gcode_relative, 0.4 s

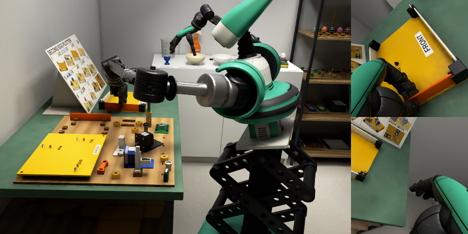R 462 -258 1051, 0 0 -100, 99 10 0, 96, tips 15 -12 123, 21 106 124, 4 106 125, -13 107 122, -28 104 102. L 577 130 885, 2 1 -100, -34 94 0, 2, tips 14 -37 124, 23 -54 126, 6 -55 125, -10 -43 56, -22 -42 51. Base. Camera -142 1264 1378, 35 -85 -38, -92 -40 3

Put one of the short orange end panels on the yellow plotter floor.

T2 G91 G1 X0.0 Y0.0 Z0.0 A0.0 B0.0 C0.0 S15.4
T2 M100 (thumb) 0.8 7.5 0.4
T2 M100 (index) 0.1 -7.7 0.0
T2 M100 (middle) -0.1 -4.7 0.0
T2 M100 (ring) 0.1 1.3 4.4
T2 M100 (little) -0.7 0.2 2.5
